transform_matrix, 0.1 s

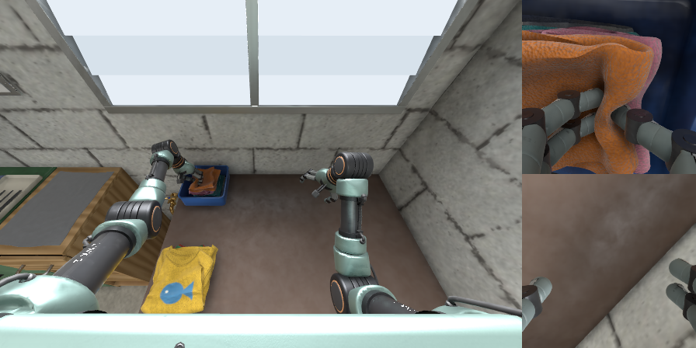R 511 -207 222, 34 10 -94, 65 69 31, 99, tips 0 -58 146, 12 58 146, -12 58 147. L 655 319 87, 12 -20 -97, 1 98 -21, 4, tips 0 9 143, 12 -12 145, -12 -12 145. Base. Head 0 50. Camera 131 1 768, 64 0 -77, 0 -100 0
right matrix: -0.681 0.649 0.339 0.511 0.713 0.694 0.104 -0.207 -0.168 0.312 -0.935 0.222; gripper: 0.099; thumb: 0.000 -0.058 0.146; index: 0.012 0.058 0.146; middle: -0.012 0.058 0.147
left matrix: -0.993 0.007 0.121 0.655 -0.018 0.979 -0.205 0.319 -0.120 -0.205 -0.971 0.087; gripper: 0.004; thumb: 0.000 0.009 0.143; index: 0.012 -0.012 0.145; middle: -0.012 -0.012 0.145
base: 0.000 0.000 0.000
head: 0.001 0.874

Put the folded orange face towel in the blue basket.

right matrix: -0.681 0.649 0.339 0.511 0.713 0.694 0.103 -0.208 -0.169 0.311 -0.935 0.222; thumb: 0.000 -0.059 0.146; index: 0.012 0.058 0.147
left matrix: -0.993 0.008 0.121 0.655 -0.017 0.979 -0.204 0.317 -0.120 -0.205 -0.971 0.092; gripper: 0.000; thumb: 0.000 -0.015 0.129; index: 0.012 0.009 0.135; middle: -0.012 0.010 0.135
head: 0.001 0.872
